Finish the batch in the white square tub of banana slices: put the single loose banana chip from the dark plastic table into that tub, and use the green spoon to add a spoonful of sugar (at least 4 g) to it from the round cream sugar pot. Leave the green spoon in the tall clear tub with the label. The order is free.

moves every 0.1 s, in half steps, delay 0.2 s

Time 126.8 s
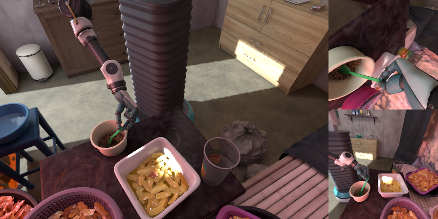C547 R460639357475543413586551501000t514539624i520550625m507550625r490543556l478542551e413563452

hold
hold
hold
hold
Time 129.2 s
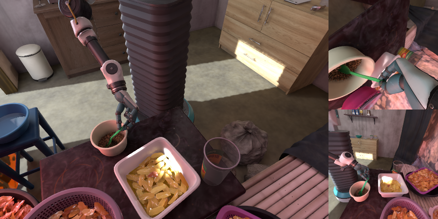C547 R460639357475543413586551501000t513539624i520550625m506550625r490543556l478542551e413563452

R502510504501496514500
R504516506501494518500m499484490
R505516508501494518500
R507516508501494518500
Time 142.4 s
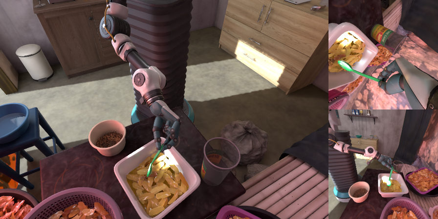C547 R500620324479532408593534491000t515538624i523549625m507549625r490543556l478542551e452579439

hold
hold
hold
hold
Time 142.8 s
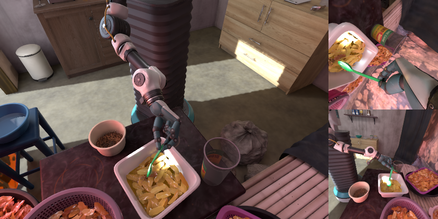C547 R500620324479532408593534491000t515538624i523549625m507549624r490543556l478542551e452579439

hold
hold
hold
R495482508500498502500
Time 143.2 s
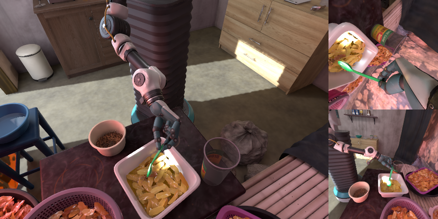C547 R500620324479532408593534491000t515538624i523549625m507549624r490543556l478542551e452579439

R485468517500496504500
R472448528503494510500
R461438541505492514500
R450444557511490519500
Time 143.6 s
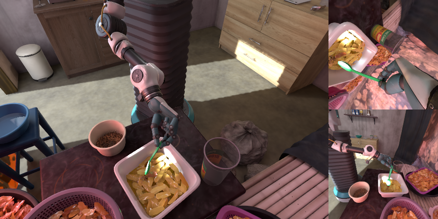C547 R498617326480532407593536493000t515538624i523549625m507549624r490543556l478542551e448578439

R445464574516490525500
R445486584520490529500
R451506585524488529500
R455526579526486524500
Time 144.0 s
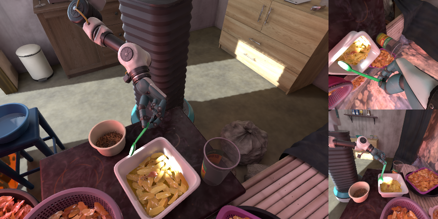C547 R488608338481537409587549502000t515538624i523549625m507549624r490543556l478542551e426565437

R458538569523486519500
R461546553521488509500
R462550534518488499500
R461552523518490493500
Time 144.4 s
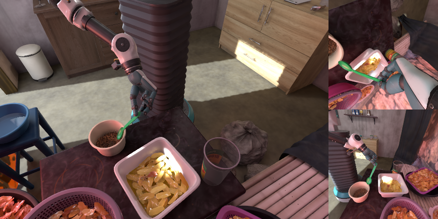C547 R479614353484548414578560519000t515538624i523549625m507549624r490543556l478542551e413543432

R465550516515490489500
R471542512511492489500
R478530507509494491500
R488514505
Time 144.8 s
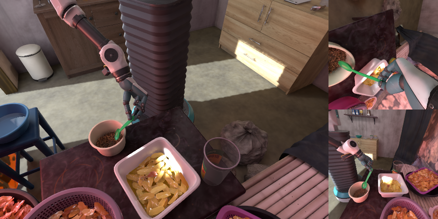C547 R472626357493558419579553531000t515538624i523549625m507549624r490543556l478542551e410537431

R498502504502498498500
hold
hold
hold
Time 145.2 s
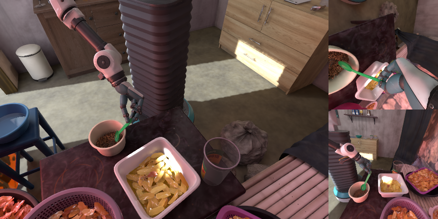C547 R470629358497560420580550534000t515538624i523549625m507549624r490543556l478542551e409539433

hold
hold
R500494502
hold
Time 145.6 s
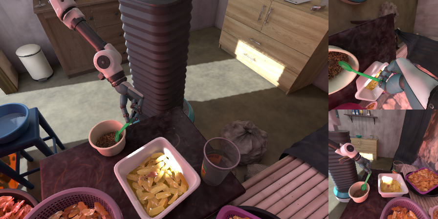C547 R470629358497561420580550534000t515538624i523549625m507549624r490543556l478542551e409539433

hold
hold
R497508508496498500500
R493520514492496501500
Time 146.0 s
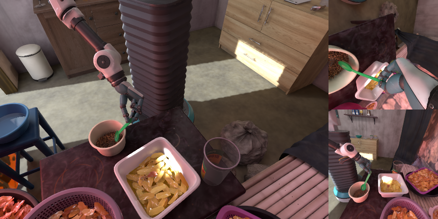C547 R470629358497560420580550535000t515538624i523549625m507549624r490543556l478542551e409538433

R491524515492496501500
R491524513492496501500
R491524511492498501500
R491524509492500501500
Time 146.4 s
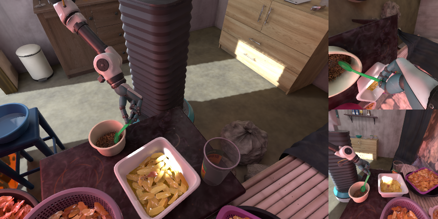C547 R468633360498557418579551534000t515538624i523549625m507549624r490543556l478542551e408544438

R493520508492498505500
R491518511491496509500
R489516513489492513500
R489514513487490513500
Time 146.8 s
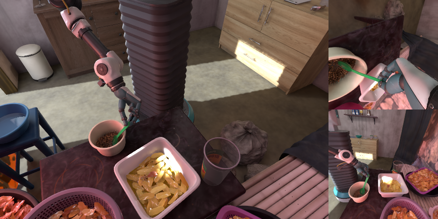C547 R466638361499552415577555532000t515538624i523549625m507549624r490543556l478542551e409553445

R489512513487490515500
R489512515489490515500
R491512515491492515500
R493512512491492513500
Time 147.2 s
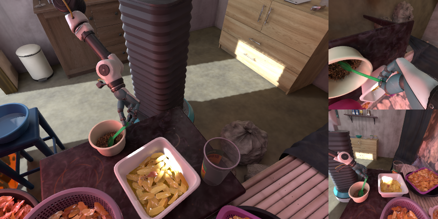C547 R463641363500544410570564532000t515538624i523549625m507549624r490543556l478542551e409558450

R495510510491494511500
R495510510491494511500
R497510510493494512500
R499510508493496512500
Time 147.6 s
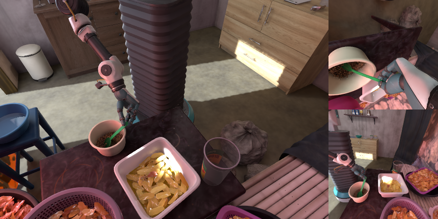C547 R462644366501539408562572531000t515538624i523549625m507549624r490543556l478542551e410561455

R498510506493496512500
R500510506493496512500
hold
R500500502498500504500
